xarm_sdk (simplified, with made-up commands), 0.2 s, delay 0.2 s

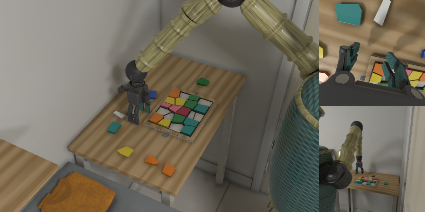R 770 12 54, 0 -1 -100, 4 -100 1, 72. Base. Camera 28 978 1173, 41 -63 -66, -84 -55 -1
arm.set_servo_cartesian([770.2, 12.2, 54.5, 179.4, 0.0, 2.1])
arm.set_gripper_position(548)
base.move(0.0, 0.0, 0.0)

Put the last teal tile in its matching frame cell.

arm.set_servo_cartesian([833.4, 83.0, 44.2, 180.1, -0.1, 3.4])
